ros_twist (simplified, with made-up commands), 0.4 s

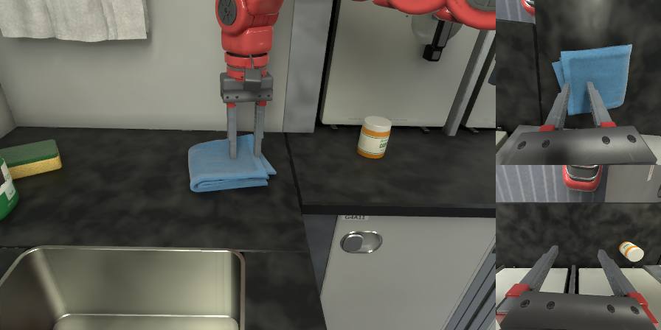R 617 4 177, 0 0 -100, 0 100 0, 80. L 575 452 34, -2 -1 -100, -28 96 0, 33. Camera 58 408 324, 85 6 -53, 9 -100 3

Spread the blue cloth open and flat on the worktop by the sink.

right_twist: {linear: {x: -0.001, y: 0.000, z: 0.000}, angular: {x: 0.00, y: 0.00, z: 0.00}}
right_gripper: {position: 0.080}
left_twist: {linear: {x: 0.000, y: 0.000, z: -0.009}, angular: {x: 0.00, y: 0.00, z: 0.00}}
left_gripper: {position: 0.033}
